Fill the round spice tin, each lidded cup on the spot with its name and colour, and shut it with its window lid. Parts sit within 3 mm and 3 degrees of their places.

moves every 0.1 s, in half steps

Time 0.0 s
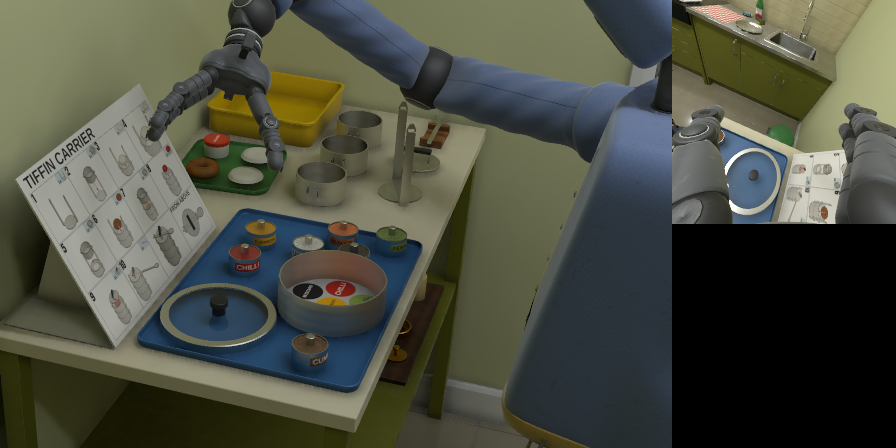C528 R470671627487545412403474501153t500408677i515590678m485590678e560689753

R502498497t500501500i500499500m500499500
R501498498501500503500t500509500i500491500m500491500
R503500499504498509500t500512500i500488500m500488500
R505502499507494516500t500511500i500489500m500489500
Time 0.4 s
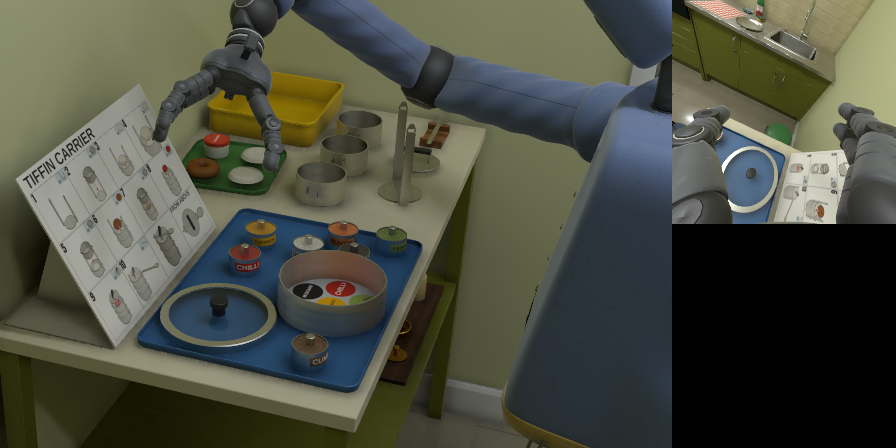C528 R470671627486546412405469499140t500418677i515580679m485580679e561689753

R509504501511490525500t500509499i500490499m500490499
R512506503515486537500t500507500i500489500m500489500
R514510504521482547500t500506500i500489500m500489500
R518514506526476555500t500506500i500489500m500489500
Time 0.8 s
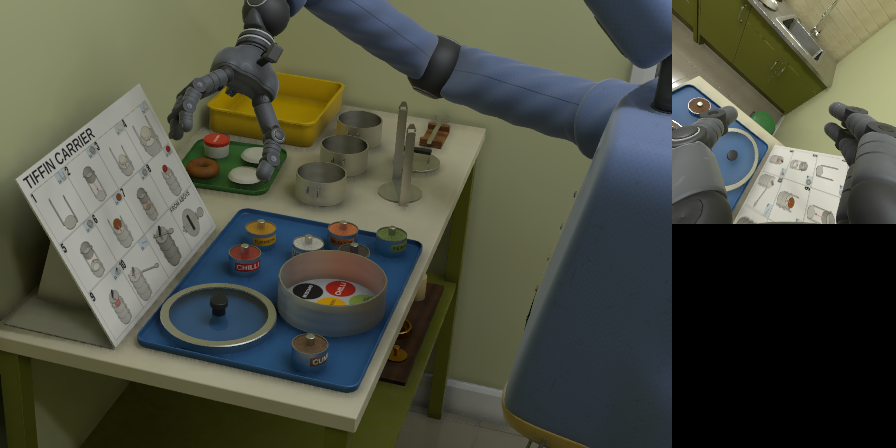C528 R473674628481552417420443483118t500427677i515568678m485568678e564685756

R521514508531470562500t500507500i500489500m500489500
R523516509535466567500t500507500i500491500m500491500
R522516510539464567500t500508500i500496500m500496500
R523518509542460567500t500508500i500497500m500497500e525450521
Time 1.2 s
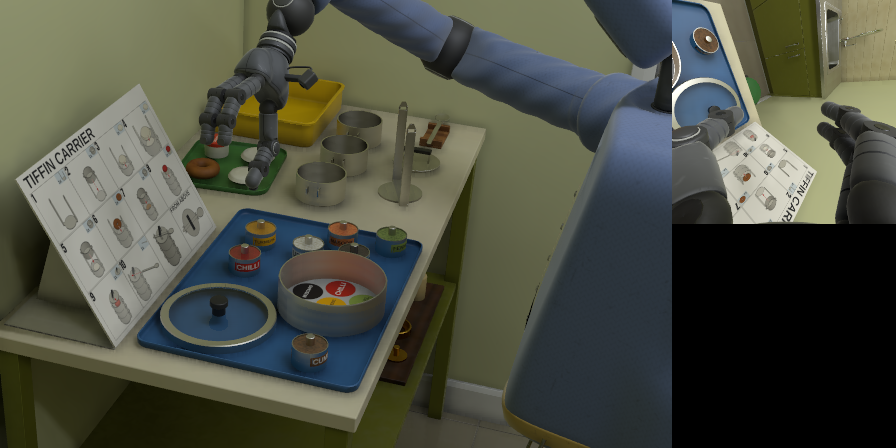C528 R477678631472562426466422447101t500435677i515558678m485558678e569676761

R523518509543458565500t500500499i500499500m500499500e527452521
R523516509545456561500t500504500i500492500m500492500
R523516509547454558500t500502500i500499500m500499500
R523518509549454555500t500505500i500497500m500497500
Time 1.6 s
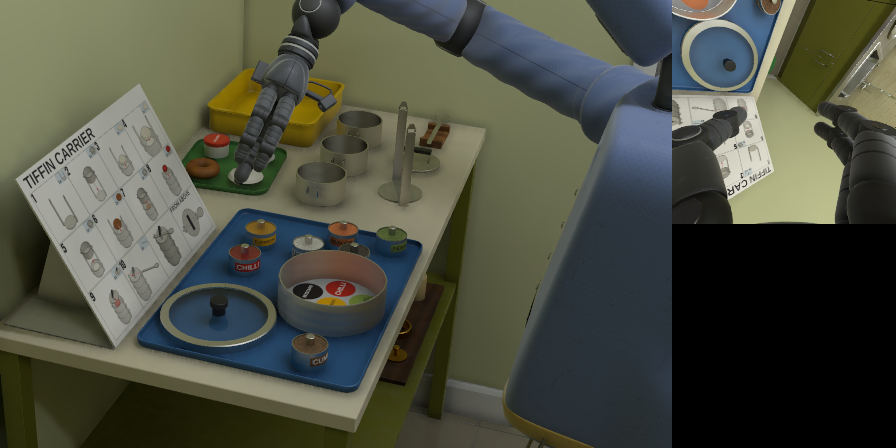C528 R482683634464570439524443421093t500439677i515554678m485554678e574666764

R523518509550452553500t500516499i500492499m500492499
R522516506549450550500t500502500i500502500m500502500
R521518508551448547500
R523518509556446542500e505452499
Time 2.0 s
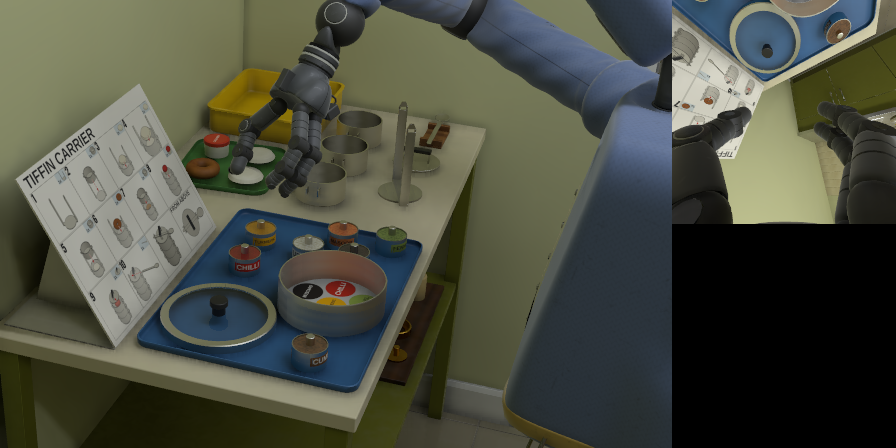C528 R487688637457577452568493427089t500443677i515555678m485555678e576657764

R524516507557446541500e505452499
R524518507557446538500e501460494
R521518508557444534500e496462491
R521518508559444530500
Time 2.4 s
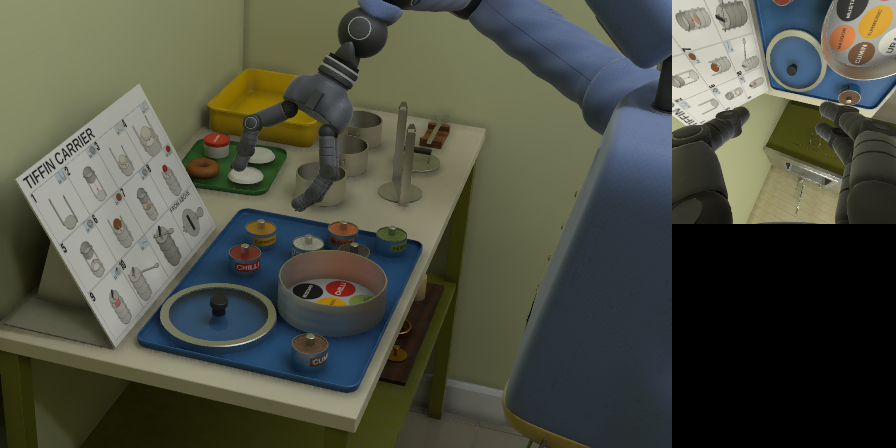C528 R491692640451581468586540469092t500442677i515556678m485556678e576647763

R521518508561444527500
R523518509563442523500
R524518507562442520500
R522518506563442516500
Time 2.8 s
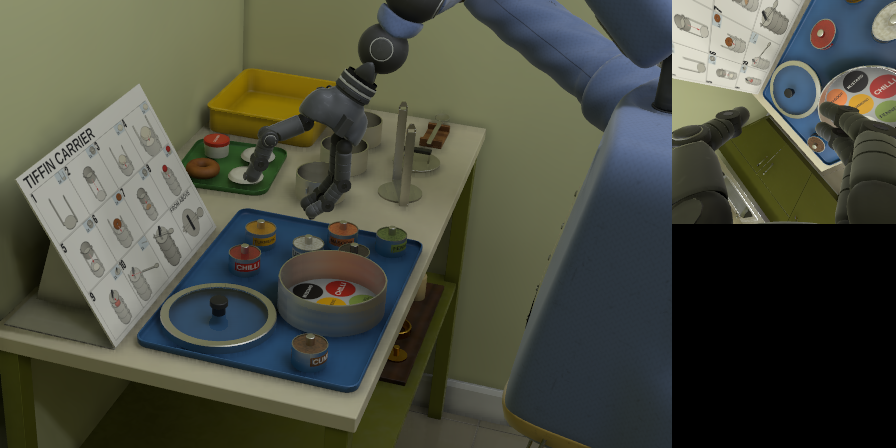C528 R496697643446583484577556531092t500442677i515556678m485556678e572637758

R521518508565442513500
R521518508564444510500e479440464
R521518508563446507500e487420460
R520514505558450504500e497402454
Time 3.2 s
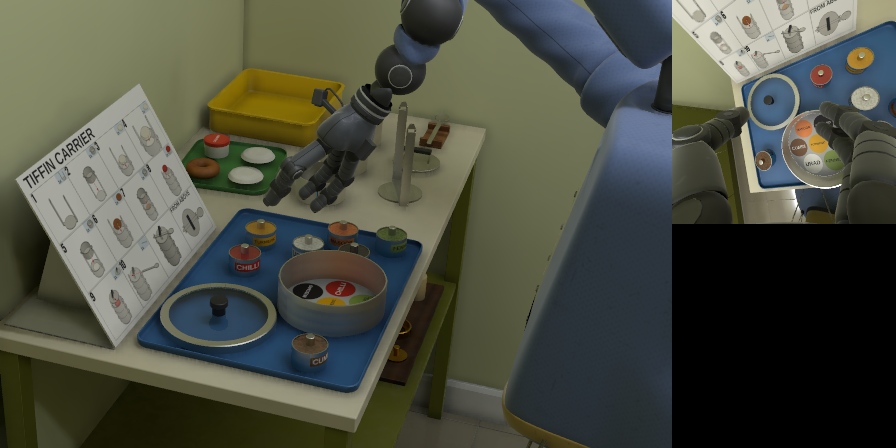C528 R500702646443582501548532582092t500442677i515556678m485556678e567624750

R517512503549458499500e509386450
R514510504540466498500e513392450
R511508504533472499500e512416456
R508504502524480498500e510442467
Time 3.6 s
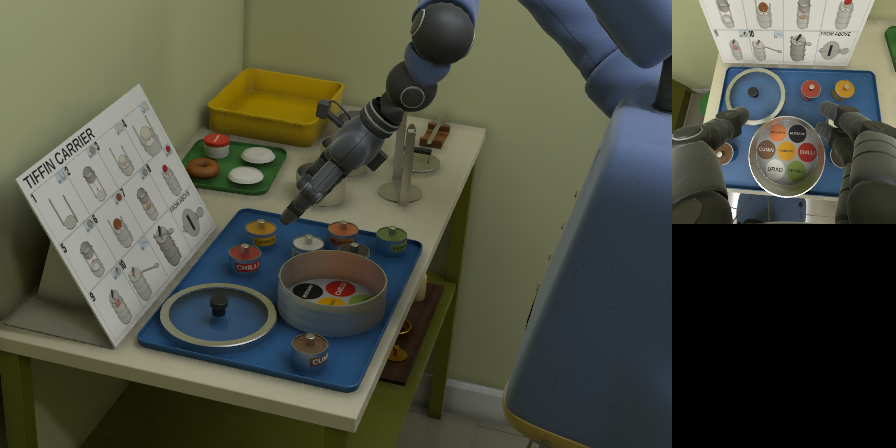C528 R503704647442580511525505597092t500442677i515556678m485556678e568600738

R504502500514488496500e509464477
R503500499506494497500
hold
hold
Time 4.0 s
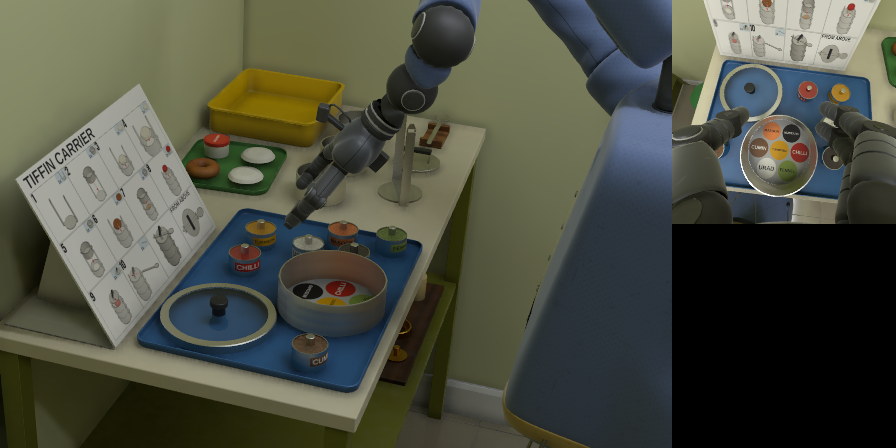C528 R503705648442581512521500598092t500442677i515556678m485556678e569594734

hold
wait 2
R501496494
hold
R501496494
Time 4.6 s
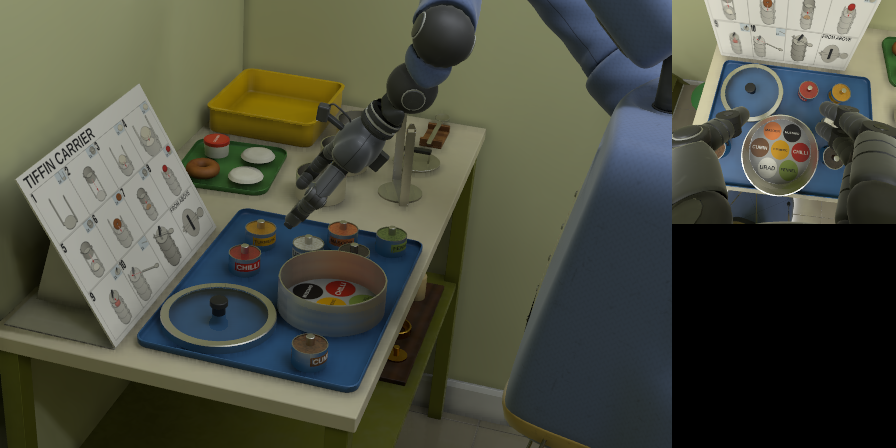C528 R503704647442581512521500598092t500442677i515556678m485556678e569594734

hold
hold
R505502508501500498500t500502500i500498500m500498500e517496510
R508508521500500496500t500510500i500490500m500490500e534490520
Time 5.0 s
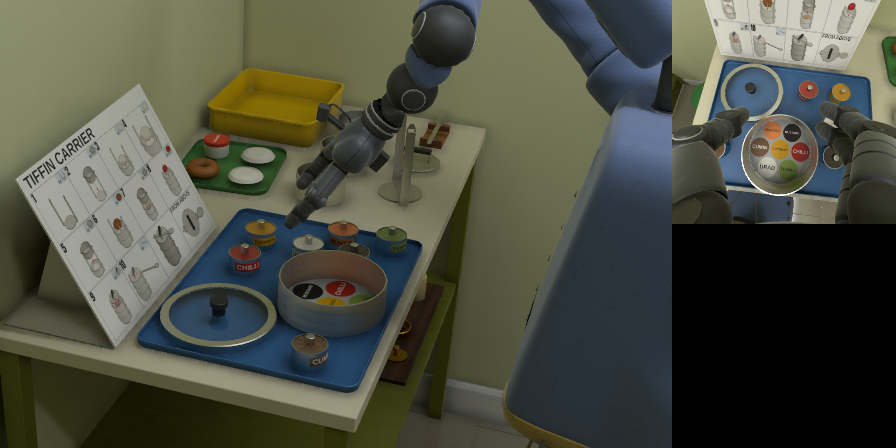C528 R504705648443581512521500598092t500442677i515556678m485556678e570593734

R516514540498498487500t500511500i500489500m500489500e556500542
R522522557496496479500t500511500i500488500m500488500e568526570
R523526567494496471500t500511500i500488500m500488500e567546579
R522528569494496466500t500512500i500488500m500488500e560552575
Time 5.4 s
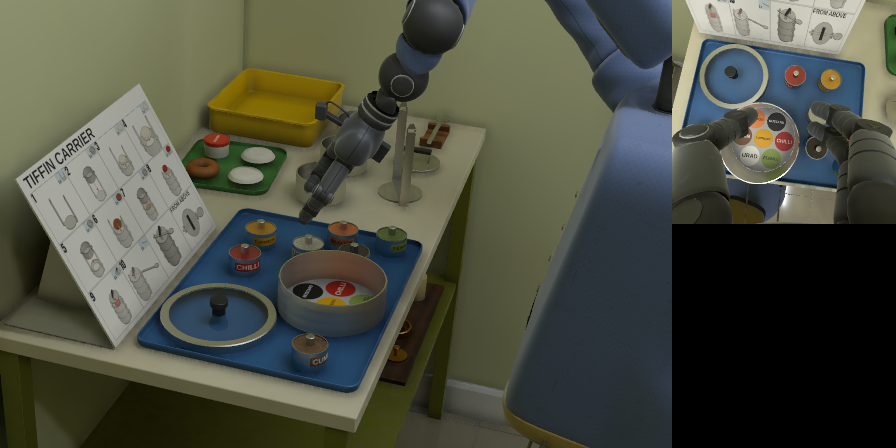C528 R508710660455589509519499598066t500455677i515543678m485543678e582596746

R521528566494496466500t500512500i500488500m500488500e552546561
R522526562494496466500t500512500i500487500m500487500e542540548
R522526564494496466500t500513500i500487500m500487500e535538539
R523528567494496466500t500513500i500487500m500487500e532512521
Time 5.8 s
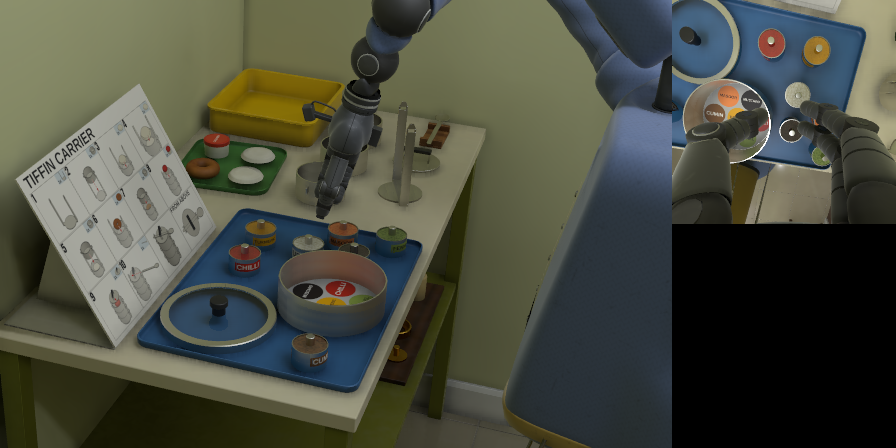C528 R513717675479598503515500599036t500470677i515528679m485528679e592605756

R525532573496498467500t500512500i500488500m500488500e527494509
R525534573497498473500t500507498i500494498m500494498e521506512
R522534562499498483500t500503500i500496500m500496500e518522520
R517532545t500507497i500494498m500494498e518524520
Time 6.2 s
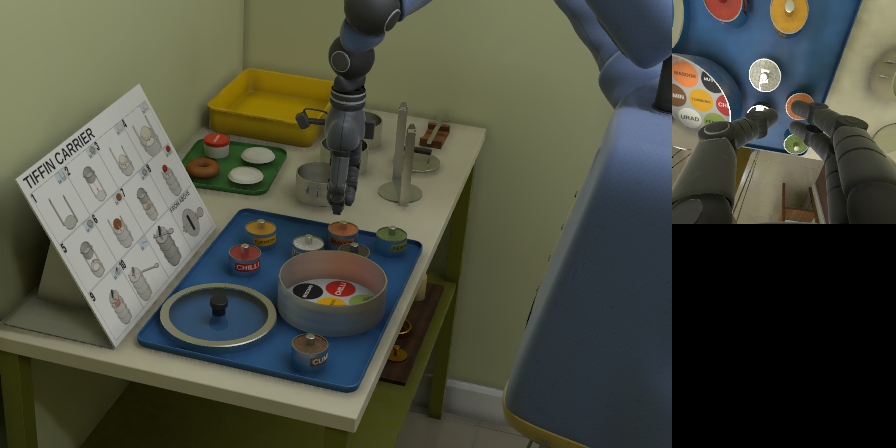C528 R519725691499600500513501599015t500481676i515518678m485518678e598607760

R513524526501500498500t500514494i500489496m500489496e512520514
R509514512t500503499i500498499m500498499
R502504504t500496502i500503501m500503501
Rt500492504i500506503m500506503
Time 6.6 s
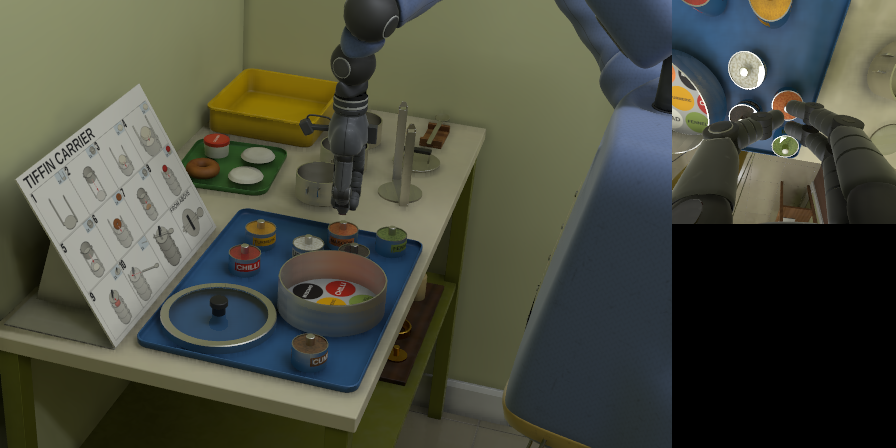C528 R521729696500600500513501599004t500487674i515513676m485513676e600609762

hold
Ri500501501m500501501
R502500497
R502508497
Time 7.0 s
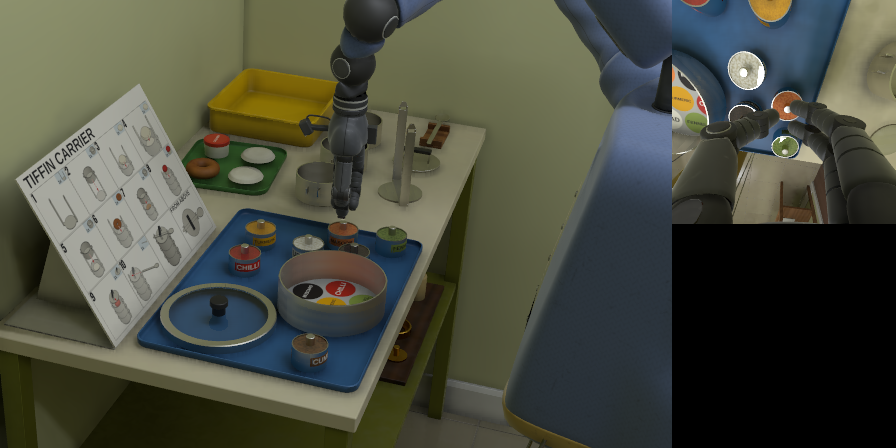C528 R521729696500600500513500599012t500482676i515517678m485517678e599609762

R501518498
R501528498
R503534499
R503526499
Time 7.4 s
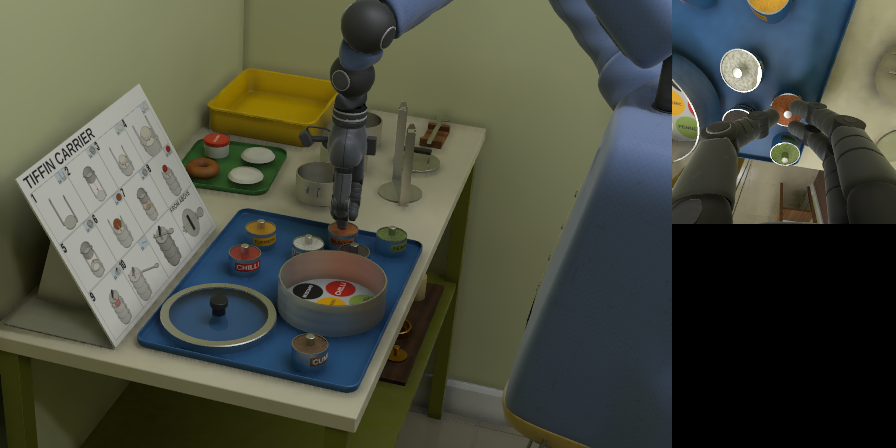C528 R521736696500600500513500599012t500482676i515517678m485517678e597613763

R502514497
R502504497
hold
hold
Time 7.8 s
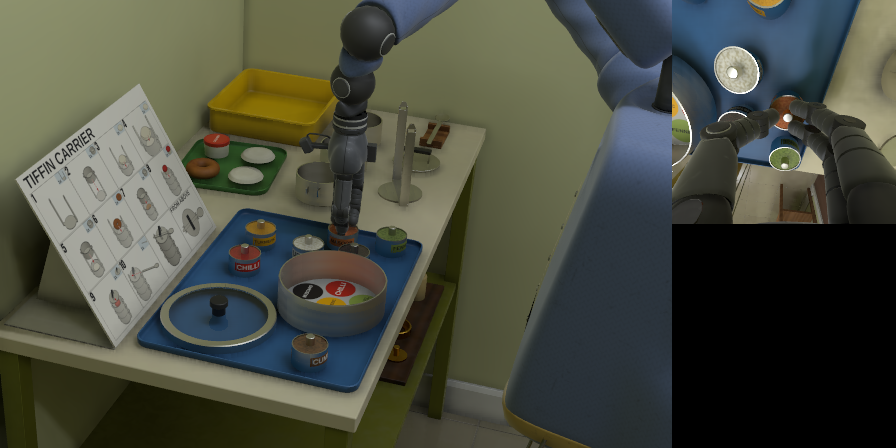C528 R521738696500600500513500599012t500482676i515516678m485516678e597615763

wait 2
Rt500504500i500495500m500495500
hold
Rt500504500i500495500m500495500
Rt500504500i500495500m500495500
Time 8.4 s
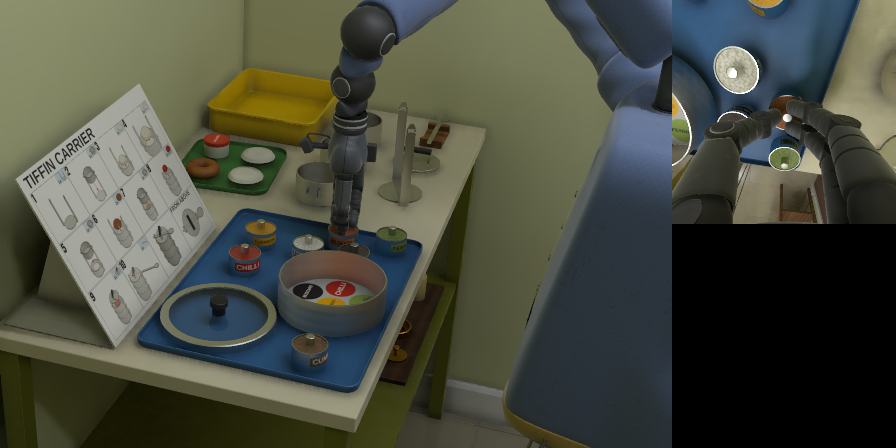C528 R521738696500600500513500599003t500486676i515512678m485512678e597615763

Rt500504500i500495500m500495500
Rt500499500i500498500m500498500
Rt500501499i500499499m500498499
hold
R499502497t500504499i500498499m500497499
R499506497
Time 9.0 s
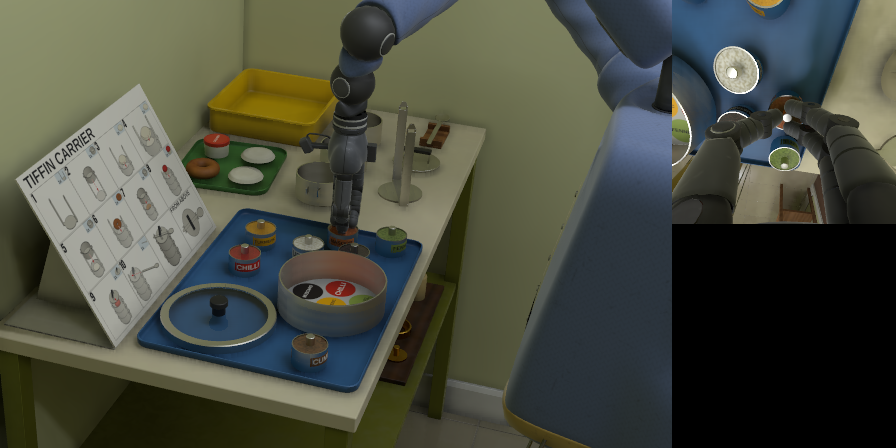C528 R521738696500600500513500599000t500487676i515510678m485510678e597615763

R502504497
R501498498
R501490498
R501478498
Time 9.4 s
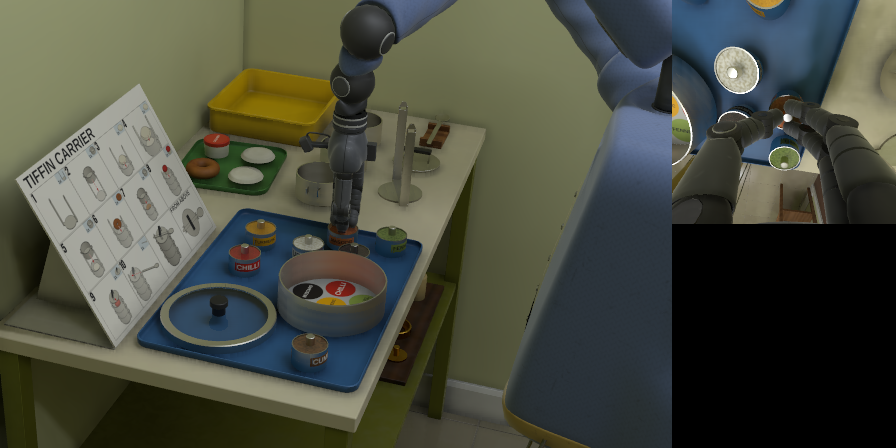C528 R521737696500600500513500599000t500488676i515509678m485510678e597615763

R500458496e513476494
R500434496
R496424486
R492430470500498500500
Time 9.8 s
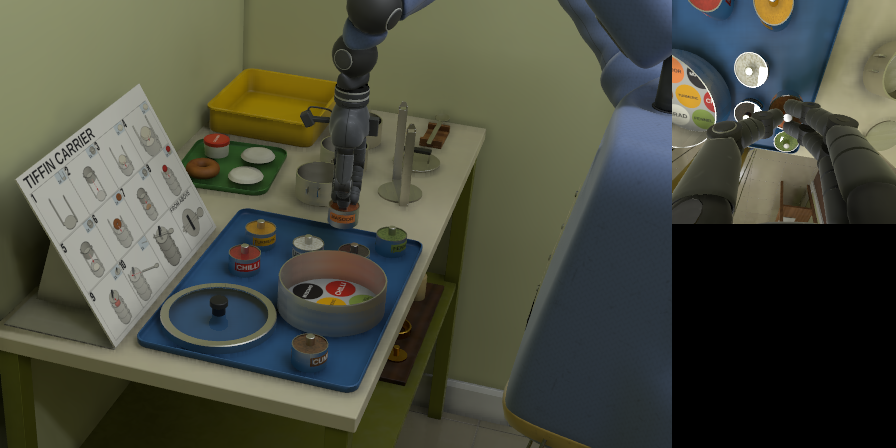C528 R521723694499600500513500599000t500488676i515509678m485510678e601607761

R484452449
R476474423501496498500e443474462
R470490406e426478452
R468496397500496500500e422486452
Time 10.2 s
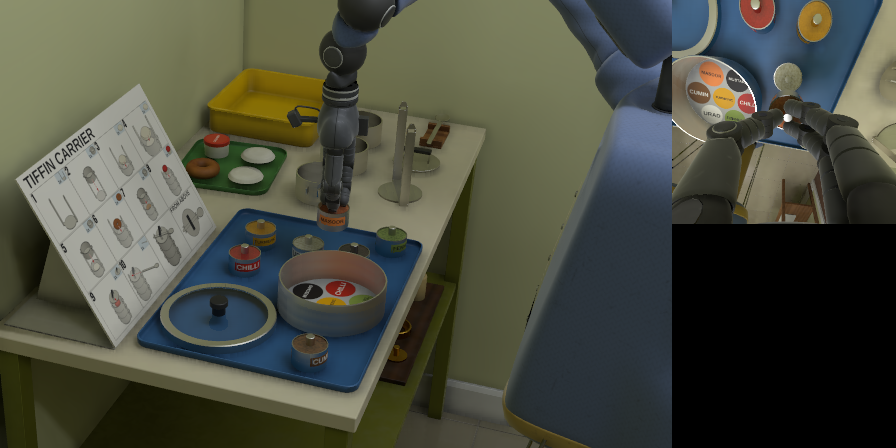C528 R515719677500600501510499599000t500488676i515509678m485510678e589601752

R469498398500496500500e422494452
R469498398500496500500e424494448
R468498400497494501500e429496444
R469496403
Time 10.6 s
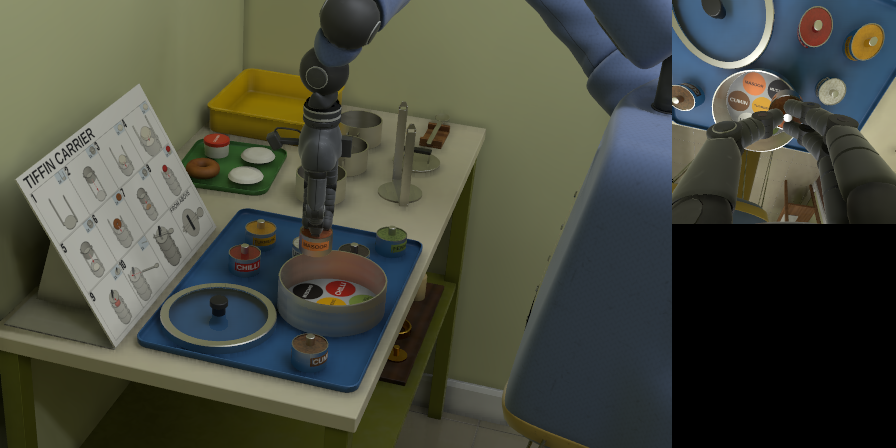C528 R508718655500600500507500600000t500488676i515509678m485510678e571598739

R475500413500498500500
R478504427500498500500
R485504447499498502500
R492502467
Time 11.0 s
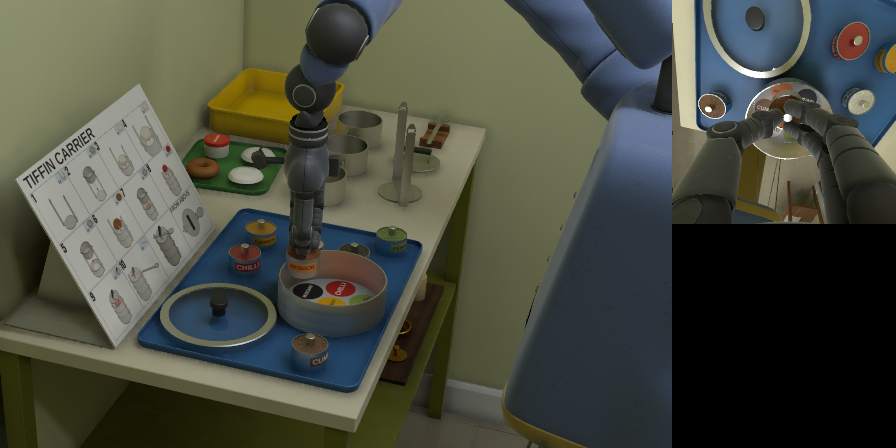C528 R504720641500600501505499600000t500488676i515509678m485510678e559598728

R497498482
hold
R499498497
R499498497
hold
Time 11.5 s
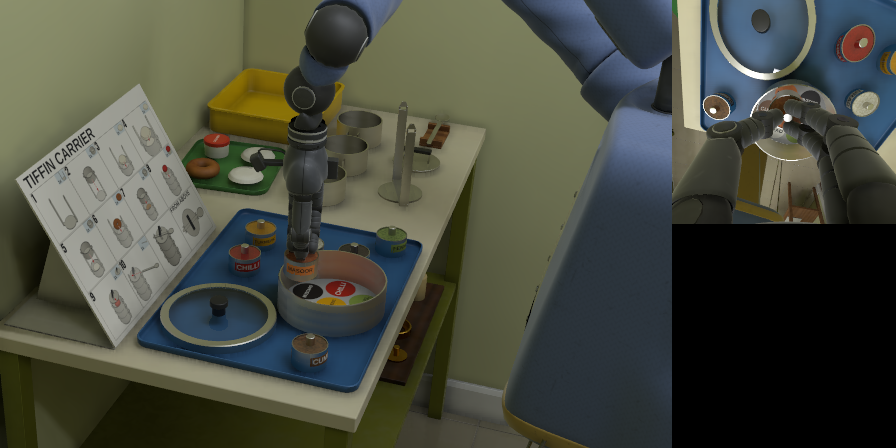C528 R503720639500600500505500600000t500488676i515509678m485510678e557598727

R499502497
R500512500
R500524500e492514502
R501530498
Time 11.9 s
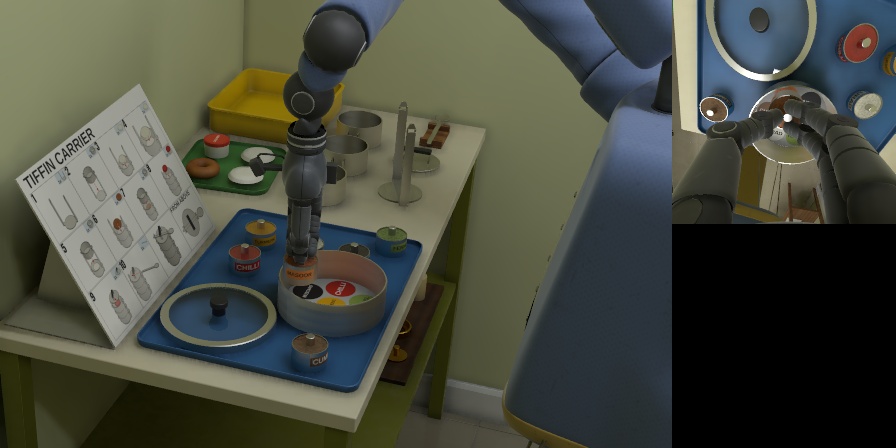C528 R503723640500600500505500600000t500488676i515509678m485510678e556600727

R502532497
R499534497
R499532497
R498532496
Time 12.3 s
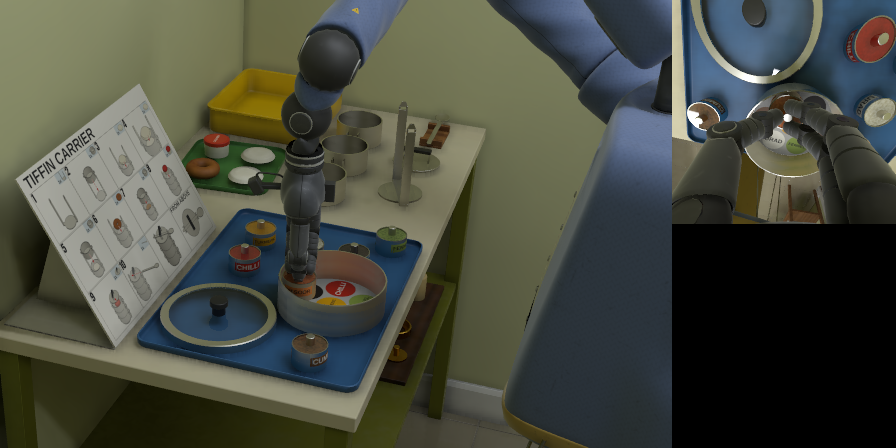C528 R503731640500600500505500600000t500488676i515509678m485510678e553605727

R498530496
R499524497
R499518497
R499510497
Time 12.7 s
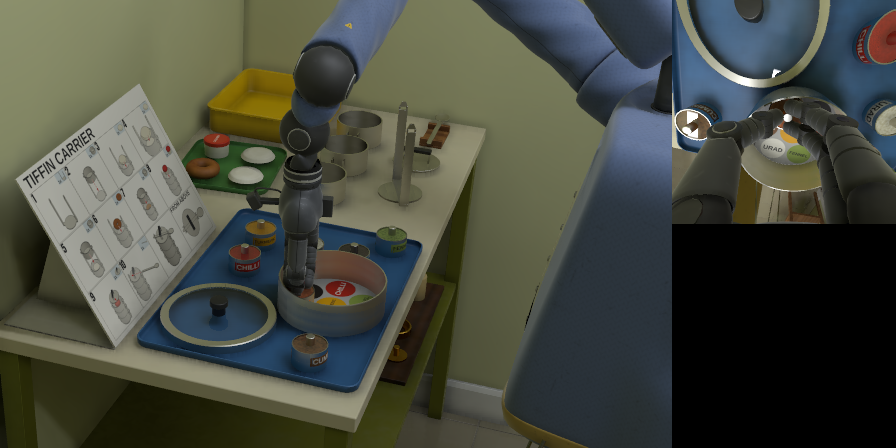C528 R502737639500600500505500600000t500488676i515509678m485509678e550609727

R501506498
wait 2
Rt500501499m500499499
Rt500498500i500502500m500502500
Rt500495500i500506500m500506500
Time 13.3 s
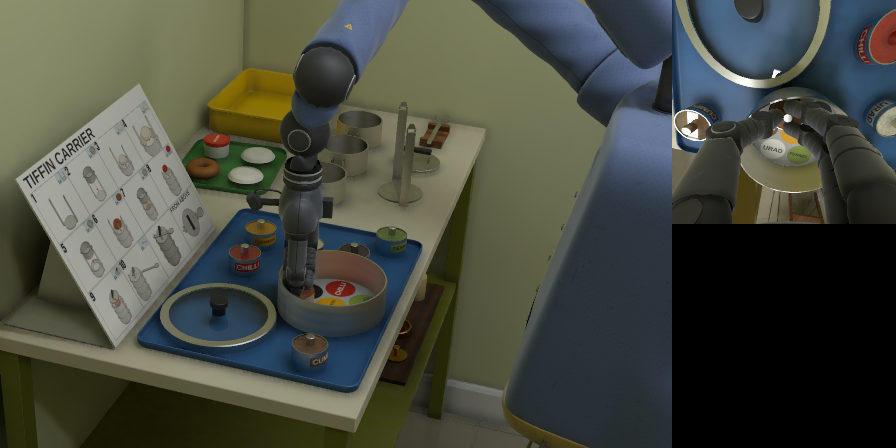C528 R502737639500600500505500600000t500488675i515509677m485510677e550609727

Rt500494501i500508501m500507501
Rt500493502i500508501m500508501
Rt500492502i500508501m500508501
R501498498i500507501m500507501
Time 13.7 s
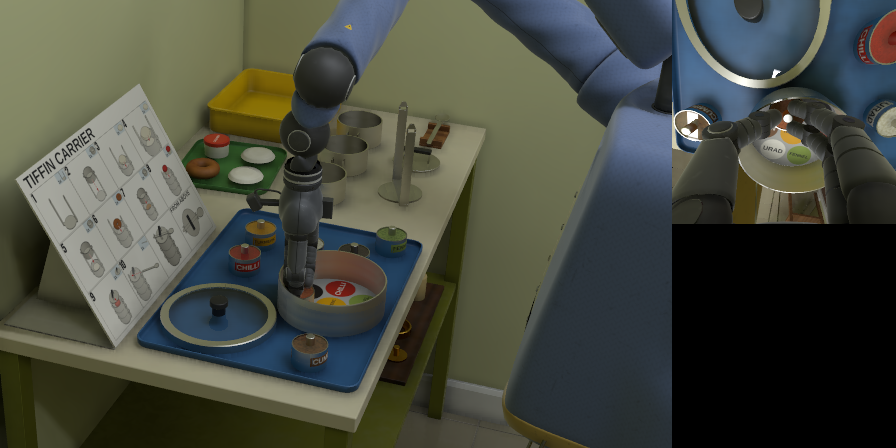C528 R502737639500600500505500600009t500485675i515515677m485516677e550609727

R501488498t500492503i500507502m500506502
R501470498i500503501m500502501e513478498
R503450502t500500501i500499500m500499500
R514452515500504500500t500503499i500497499m500497499
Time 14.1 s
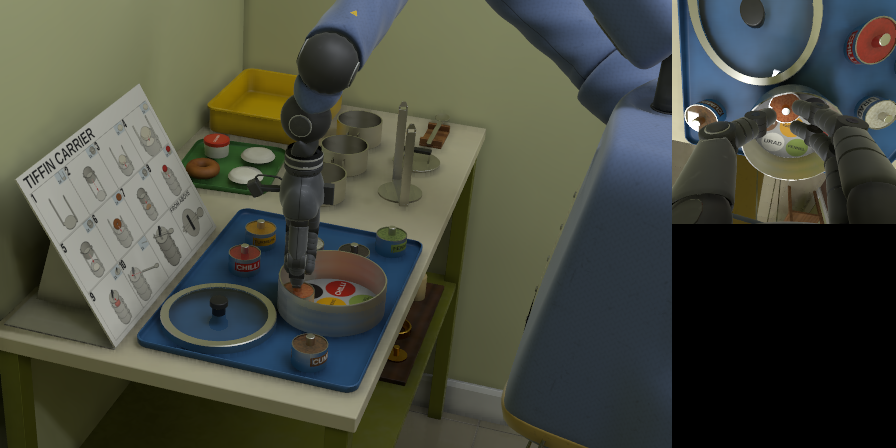C528 R503730640499600500506500600018t500479678i515519678m485519678e553605727

R526472534500512500500i500497500
R535490551500520500500i500498500m500498500
R540498563501528498500
R543500565501532498500e558508555
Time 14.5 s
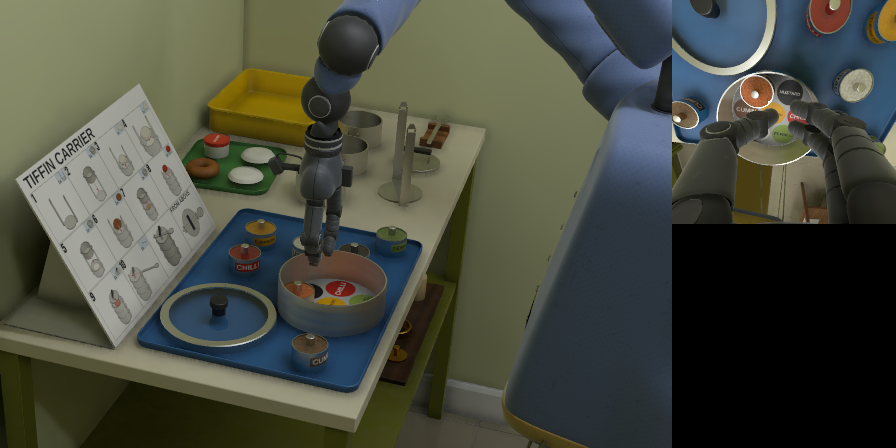C528 R511728653500600500523500597013t500481677i515517678m485517678e564604737

R542502562501532498500e559508553
R543502560501532498500e558512551
R542502562500532500500e565514552
R540500558502526501500
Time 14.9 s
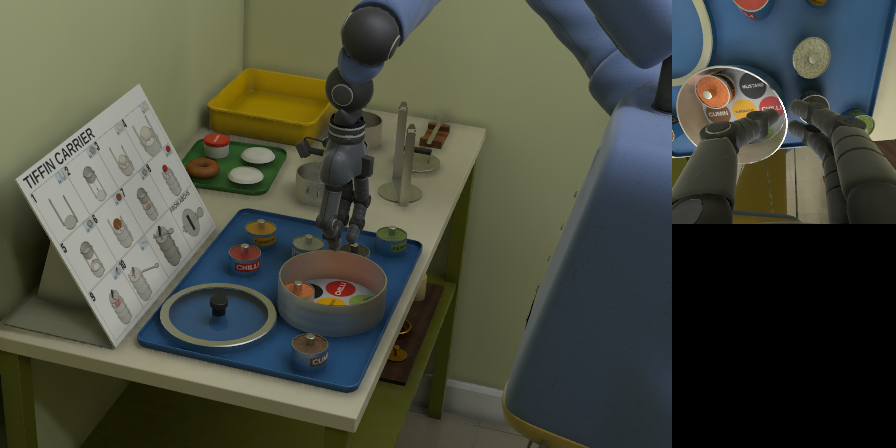C528 R520729667499600499546501589013t500481677i515517678m485516678e578606749

R535500551503520499500
R525500536501514498500
R515500523501508498500
R508500510
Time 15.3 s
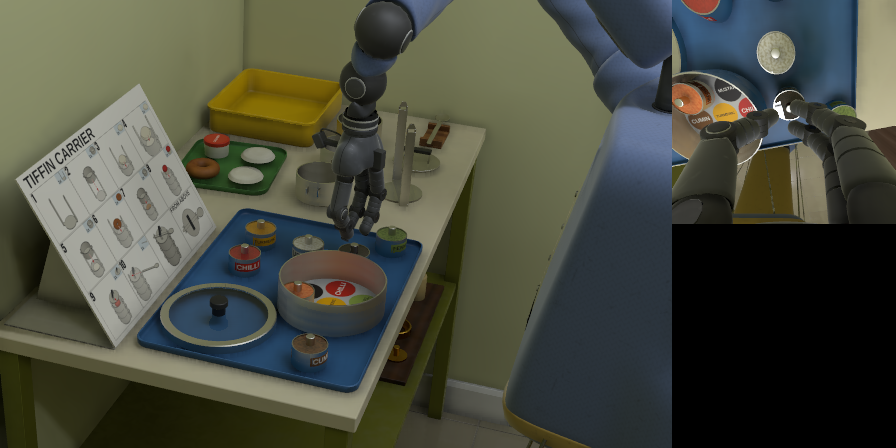C528 R525729675500600500554500584013t500481677i515517678m485516678e587608756

R503498502
hold
hold
hold
R500508496
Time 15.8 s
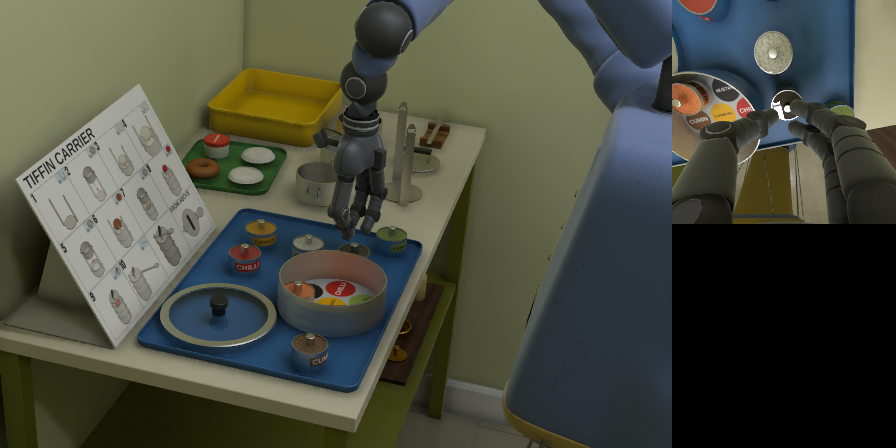C528 R525729676500600500554500584013t500481677i515517678m485516678e588608756

R502520497
R503530499
R503532499
R501526498e494516506
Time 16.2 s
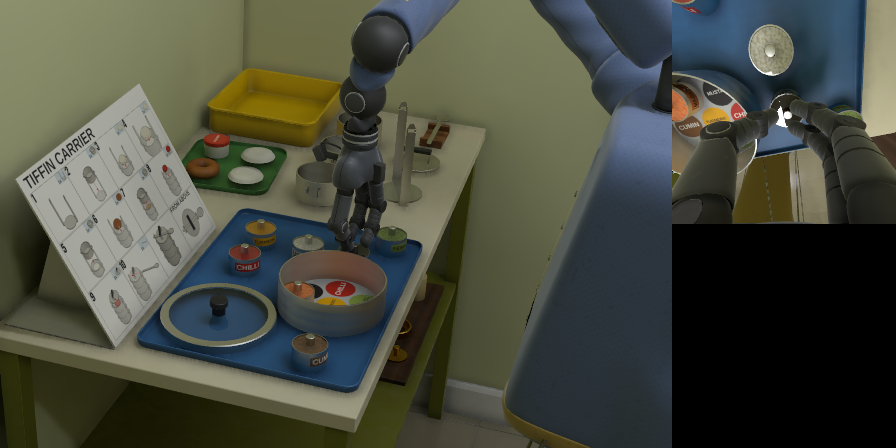C528 R525736676500600500554500584013t500481677i515517678m485516678e585612757

R502516497
hold
hold
hold
Rt500504500i500496500m500496500
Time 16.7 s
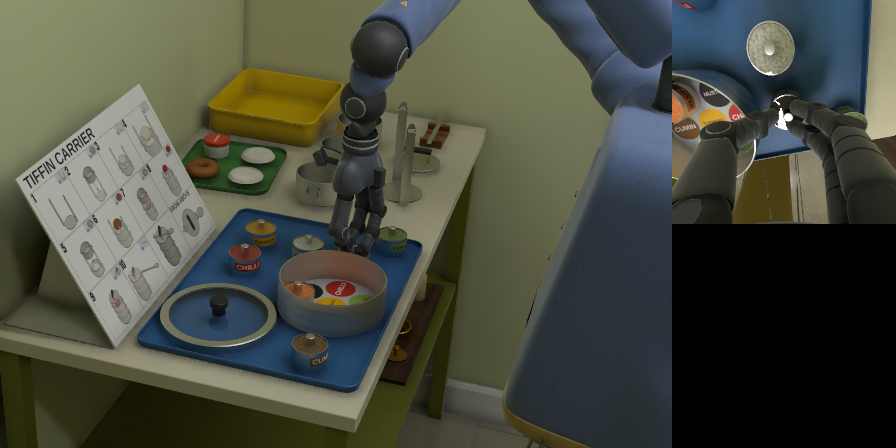C528 R525738676500600500554500584013t500482676i515517678m485516678e585613757

Rt500505500i500495500m500495500
Ri500495500m500495500
Rt500505500i500495500m500495500
Rt500505500i500494500m500495500
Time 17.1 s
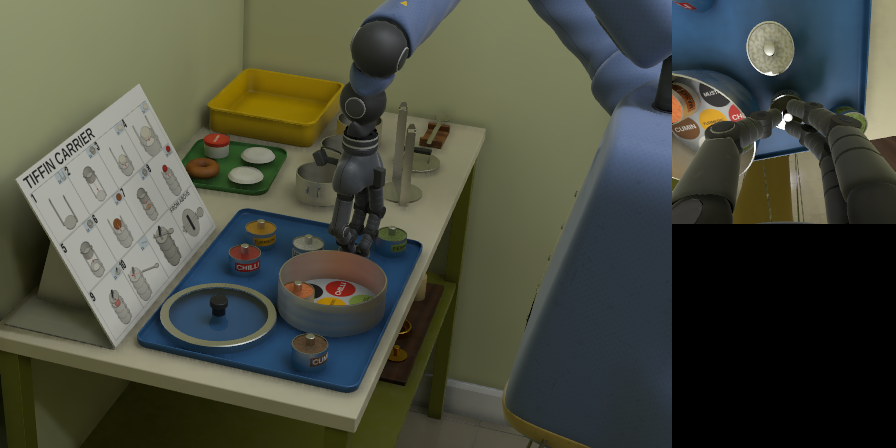C528 R525738676500600500554500584003t500487676i515512678m485512678e585613757

Ri500494500m500495500
Rt500501499i500498499m500498499
Rt500501498
hold
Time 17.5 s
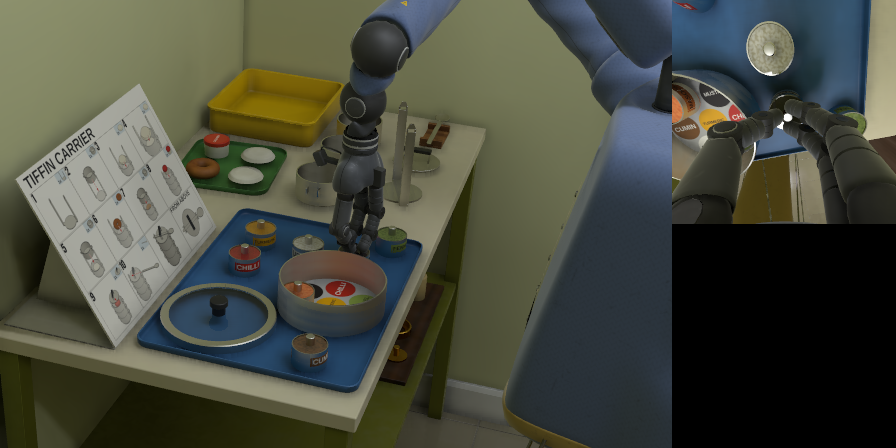C528 R525738676500600500554500584000t500488676i515510678m485509678e585613757

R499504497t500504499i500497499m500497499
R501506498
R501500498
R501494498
